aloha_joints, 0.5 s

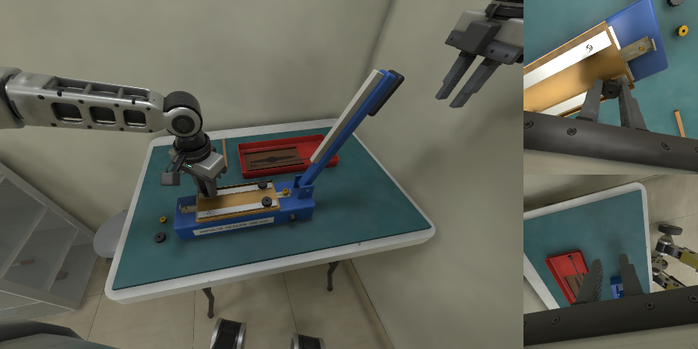R joints 120 38 -113 67 -67 96 -84, 532 -284 324, 0 0 -100, -94 -34 0, 24. L joints 99 49 -112 113 89 -73 -136, 400 195 109, 0 0 -100, 33 94 0, 24. Torso joints 361. Base. Head 9 47. Camera 119 13 494, 67 11 -73, 16 -99 0
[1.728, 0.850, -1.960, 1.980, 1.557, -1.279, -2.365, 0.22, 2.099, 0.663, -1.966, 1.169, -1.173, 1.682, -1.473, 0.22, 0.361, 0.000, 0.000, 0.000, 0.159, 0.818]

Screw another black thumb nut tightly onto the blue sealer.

[1.726, 0.851, -1.958, 1.980, 1.556, -1.279, -2.383, 0.33, 2.099, 0.663, -1.966, 1.170, -1.174, 1.682, -1.473, 0.22, 0.361, 0.000, 0.000, 0.000, 0.157, 0.816]
